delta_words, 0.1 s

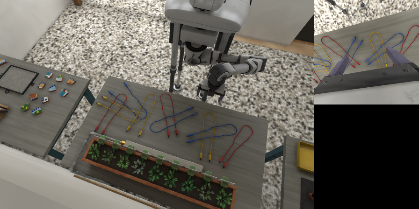R 260 944 534, 0 100 0, 94 0 -33, 110. Base. Camera 1169, -3 89 46, 100 3 0

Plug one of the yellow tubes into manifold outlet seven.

R down 2 near 3 ccw 2 close 9 B500500500
